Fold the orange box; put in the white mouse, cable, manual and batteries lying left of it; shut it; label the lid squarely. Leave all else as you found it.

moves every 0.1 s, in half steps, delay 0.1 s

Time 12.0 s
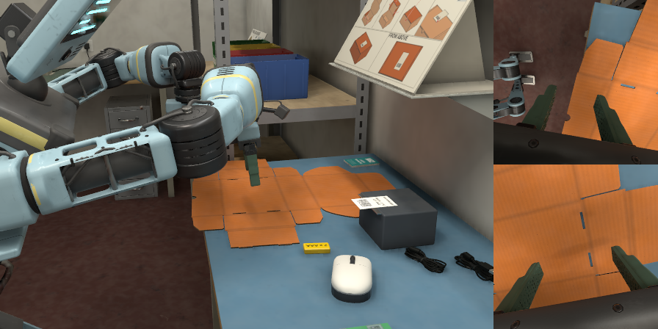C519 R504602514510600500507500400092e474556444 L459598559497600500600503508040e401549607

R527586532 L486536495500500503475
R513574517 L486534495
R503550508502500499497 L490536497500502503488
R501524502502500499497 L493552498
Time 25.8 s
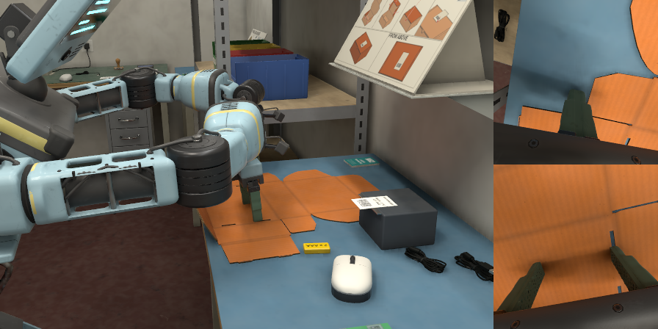C519 R500618506510600501521499402089e478564431 L502618576507600507521505402000e424559591

hold
L501508492
L503506485
L504506482
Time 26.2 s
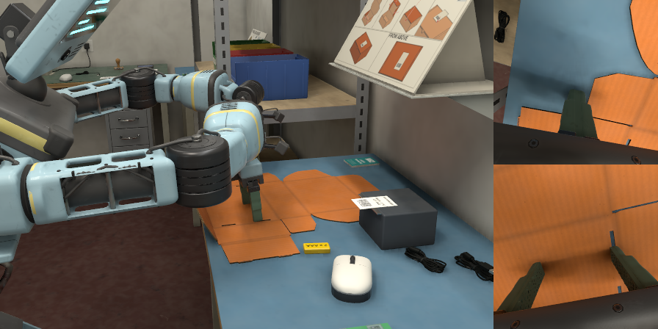C519 R500618506510600501521499402089e478564430 L502618575507600507521506402000e425559590

L503504485
L502500489
L502492493
L502480493
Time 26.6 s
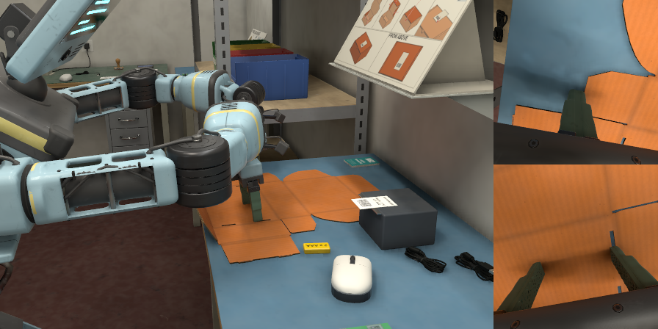C519 R500618506510600501521499402089e478564430 L502617574507599508521506402000e425559590

L503468488
L505464484
L505466481
L505470476
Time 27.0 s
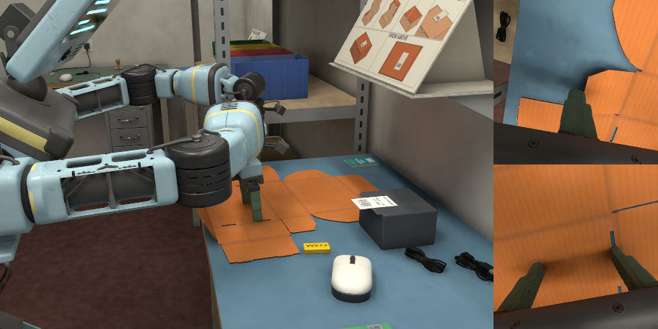C519 R500618506510600501521499402089e478564430 L503610572506599508521506403000e426556588

L507470472
L507474467497502500500
L506480465
L506484465
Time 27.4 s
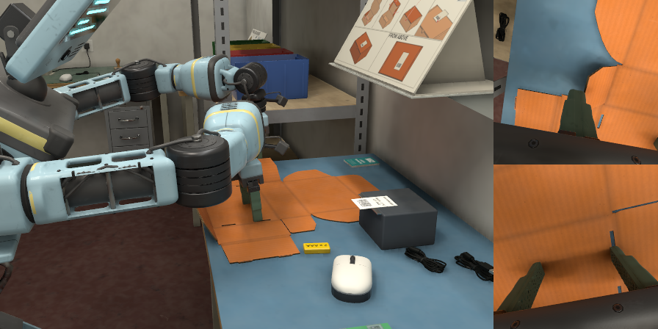C519 R500618506510600501521499402089e478564430 L504604567507599507521506402000e427553586

L508488461
L511500449
L514510436
L515522433
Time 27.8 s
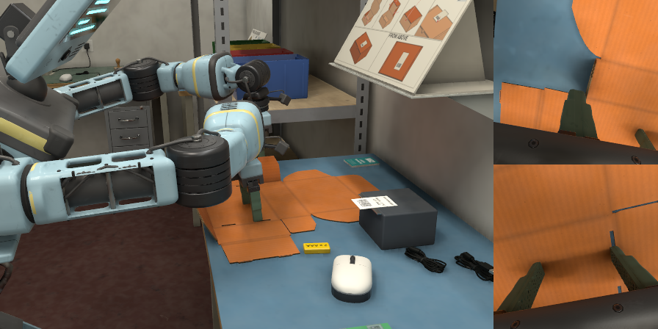C519 R500618506510600501521499402089e478564430 L506604556507600507521505402000e431553580

L514530439
L513544448
L509544463
L498504511e493492508
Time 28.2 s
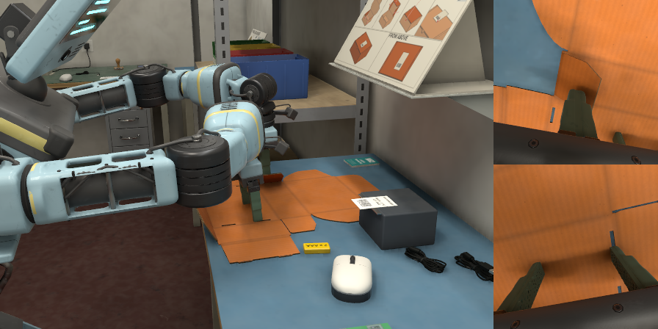C519 R500618506510600501521499402089e478564431 L509611545507600507521505402000e435556574

L489462561e477476535
L483454593e464478552
L473480596e461492557
L452490582
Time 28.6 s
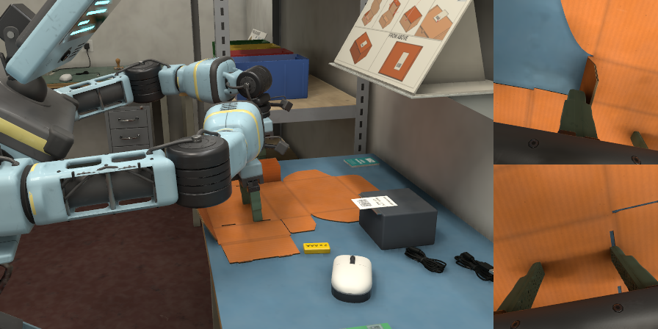C519 R500618506509600501521499402089e478563430 L505604561507600506521505402000e429552584

L424502558
L407504536
L399506519
L399508526
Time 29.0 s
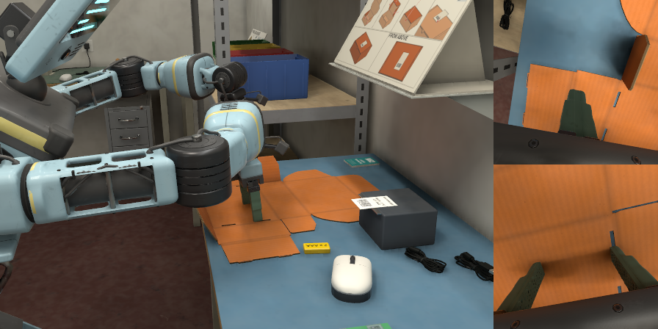C519 R500618506510600501521499402089e478563430 L485605570507600506521505402000e413553600

L404510546
L421512565e418508547
L438518577e423510538
L461538570e443518528
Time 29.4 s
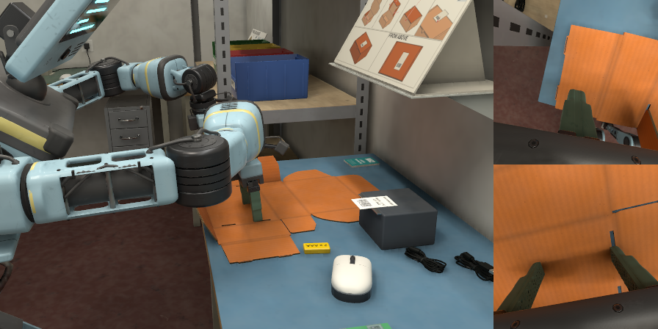C519 R500618506510600501521499402089e478564431 L467608583507600506521505402000e394555611

L483558553
L495556529
L500540510
L503518500
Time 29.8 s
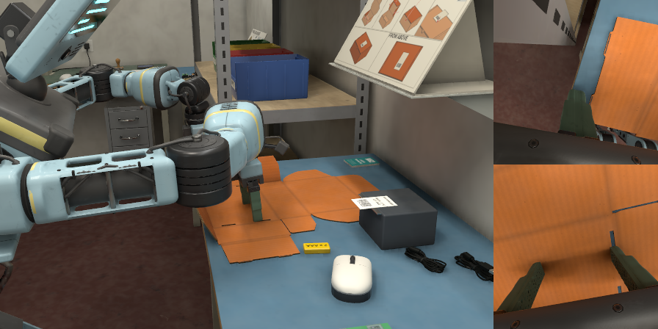C519 R500618506510600501521499402089e478563430 L465618590507600506520504402000e389559614

hold
hold
L502508486501498502500
L502506476
L502506473
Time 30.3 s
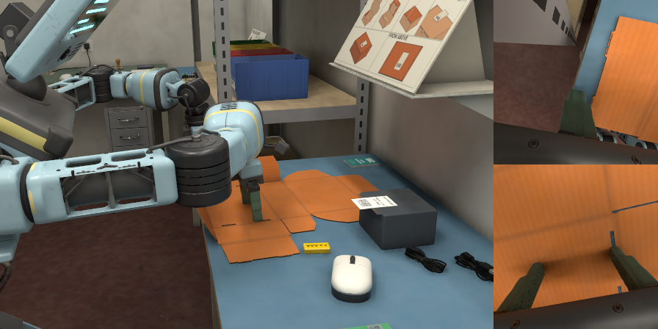C519 R500618506510600501521499402089e478563430 L465618589506600507522505402000e391559613

L504504482
L503500490
L503492490
L503476488
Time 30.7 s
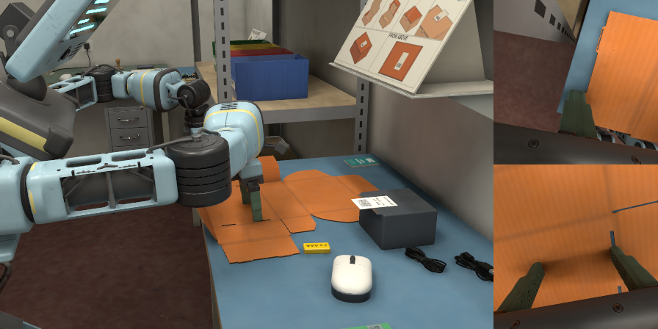C519 R500618506510600501521499402089e478563430 L465618587506600507522506403000e391559613

L505462484
L506458478
L508460474
L509462468
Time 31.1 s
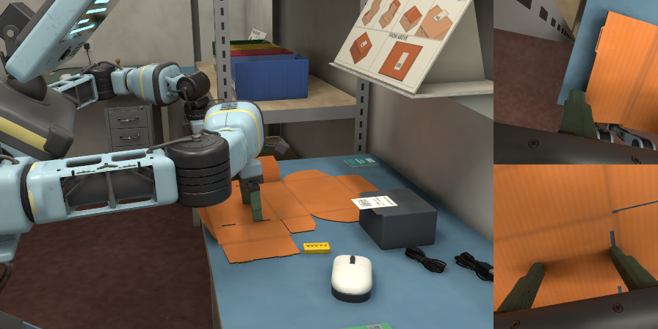C519 R500618506510600501521499402089e478563430 L465610585506600508522506403000e392556612

L509466463e516480491
L510474460e517480489
L510480457
L510486454
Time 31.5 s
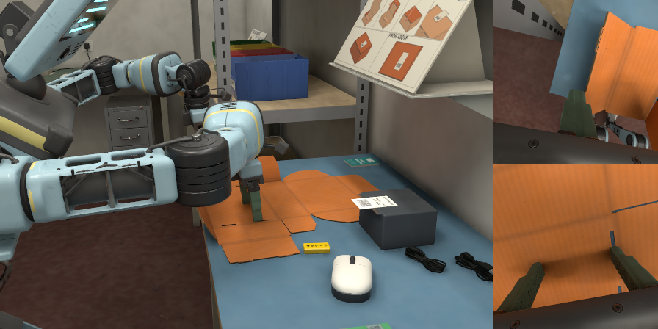C519 R500618506510600501521499402089e478564430 L467603579506599508522506403000e396552610

L508492461
L499508508
L489522558
L485544577
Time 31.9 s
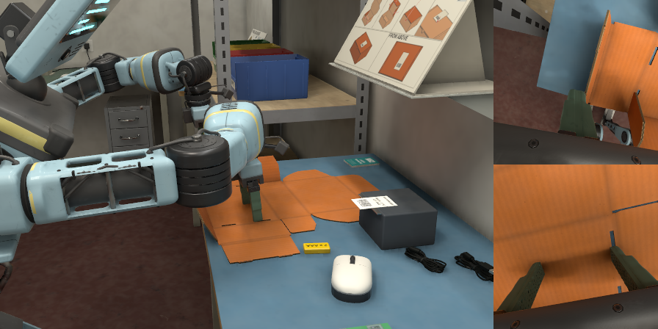C519 R500618506510600501521499402089e478563431 L467602578506600507521506402000e395553611

L488556564
L493542538
L498516514
hold
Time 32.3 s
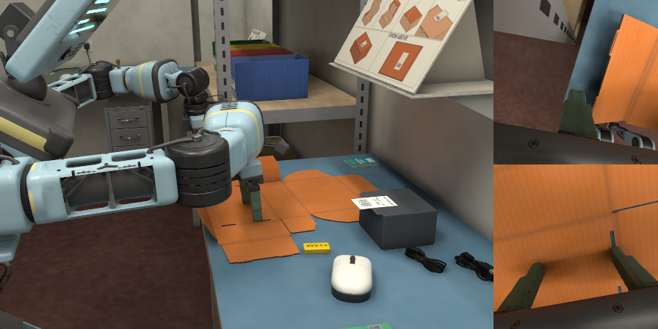C519 R500618506509600501521499402089e478563430 L464611589506600506521505402000e390557613

hold
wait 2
L503498498
hold
hold
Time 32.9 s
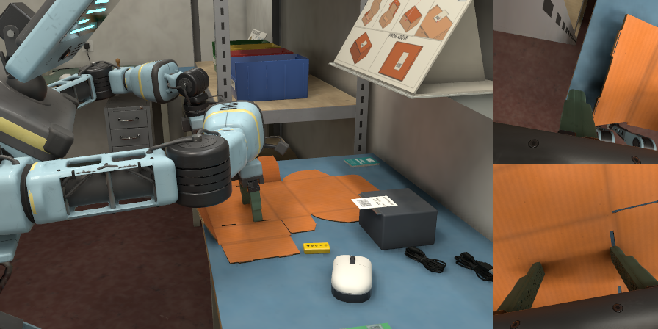C519 R500618506510600501521499402089e478563430 L465610589506600507521505402000e390557613

hold
L504514482e507496500
L506522465
L508498464496500498500
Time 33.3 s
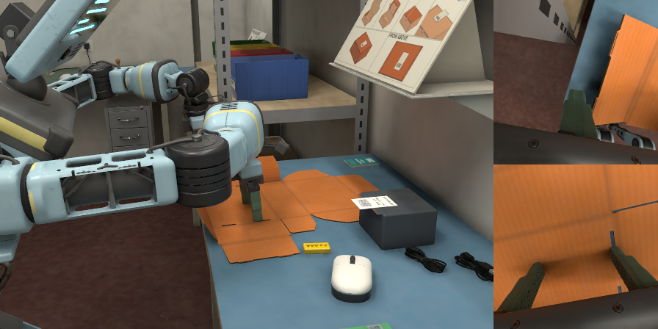C519 R500618506510600501521499402089e478563430 L465612586506600507521505402000e392557613

L507468467493500498500
L510450457490500497500
L511442449490500500500
L511442449489500498500
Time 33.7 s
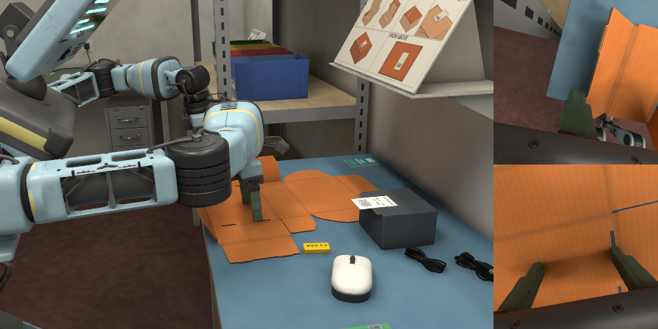C519 R500618506509600501521499402089e478563430 L467605578508600502522500402000e395554611

L513446445489500498500e522476486
L516456438488500497500e523478485
L517462429488500497500e528478481
L517472427486500498500
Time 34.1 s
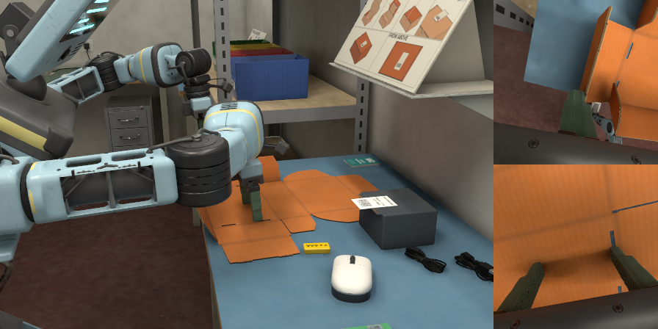C519 R500618506510600501521499402089e478564430 L469594566510599493522491403000e400549608

L517480424485500497500
L517492424484500495500
L516502422482500496500
L516516422483502498500
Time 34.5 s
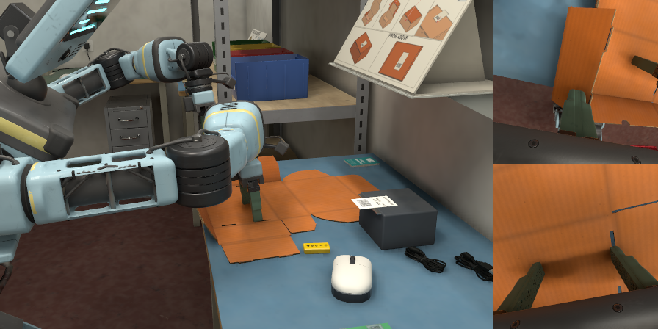C519 R500618506510600501521499402089e478564430 L473590549513598482521480404000e407549604

L514520436489502498500e527504482
L504500492500500500500
L492478552511500502500
L483466583518500504500
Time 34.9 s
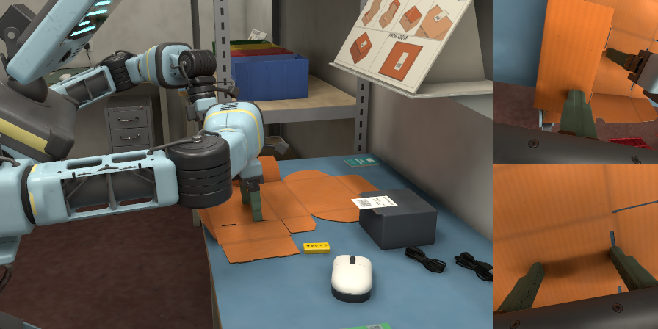C519 R500618506509600501521499402089e478564431 L475591542513597479521476405000e408548603

R500506500 L484466585521500504500
R493474488 L488452570524500505500
R488438471503500500484 L495442549524500505500e499460488
R484420452503500498500 L522456503518500504500e529460468
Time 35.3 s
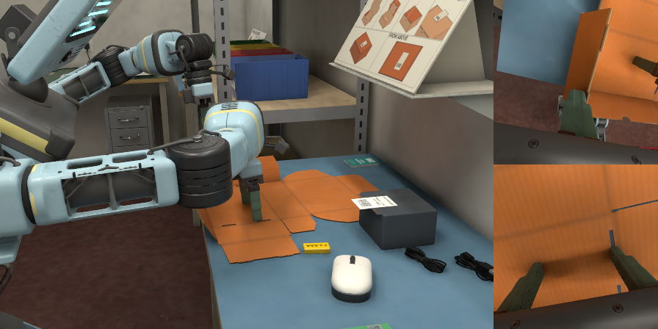C519 R499614504509600502521500402088e479561427 L471582558510599493521491403000e404543603

R481428439505500496470 L552486463
R481440429506500495500 L568506443506500501500
R479446426506500495475 L567508439507500500520
R461456429506500495500 L551510441
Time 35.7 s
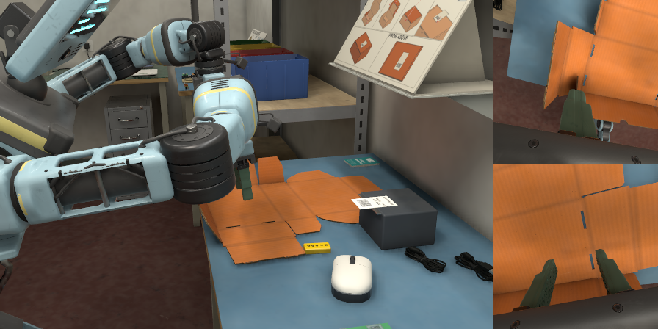C519 R495599491513599506521503402045e479554410 L482579551508600500521499402000e418539591

R446464436506500495484 L538516444502500499534
R428482449505500496500 L531520449
R415496461505500496488 L528522451
R408504465505500496500 L517514467
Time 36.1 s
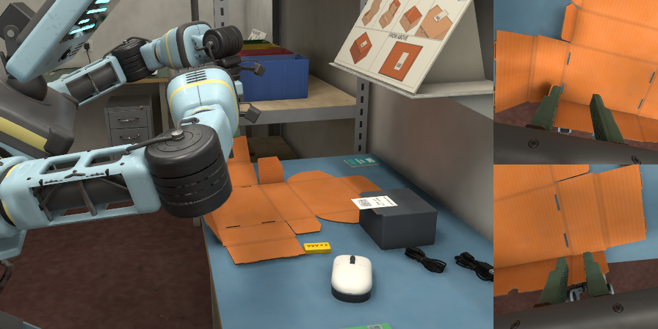C519 R482593478517598511521507403015e477553396 L491582539508600502521500402040e426540582

R415502467503500498500e491488472
R447502480 Le496492501
R481502495500500500500
hold
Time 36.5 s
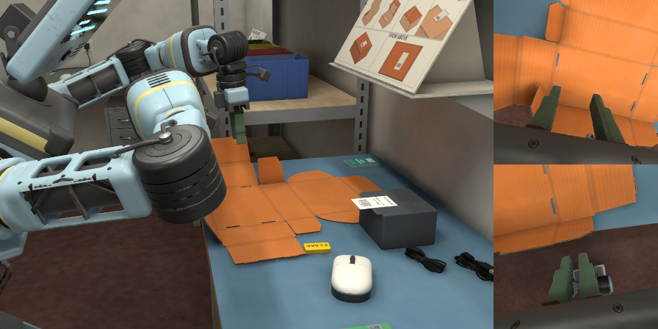C519 R467593473519597513521509403009e476550393 L492583536509600502521500402040e427539581

hold
hold
hold
hold
L498500501
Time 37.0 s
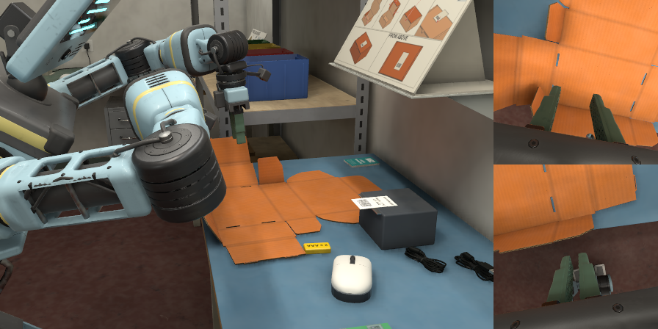C519 R468593473519597513521509403009e476551393 L492583536509600502521500402040e427539581

hold
hold
hold
R513512497500502500503 L508518497500500500523
R524524495500502500497 L512536493500500500540
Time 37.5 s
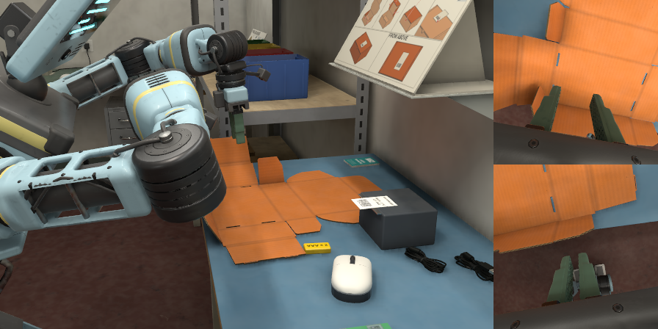C519 R468593473519597513521509403009e476551392 L492583536509600502521500402041e427540581

R519538495 L516544491500500500540
R508548501500500500495 L514546492500500500528
R502552503 L509566496
R502550503 L506590498
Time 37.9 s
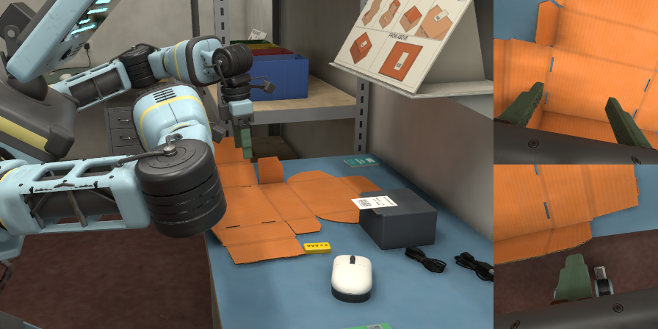C519 R471602472519597513520509402000e476557391 L495593534509600502521500402090e430546580

R502530503 L504602499
R501510502 L503602500
L500578500
L497550500e501518502
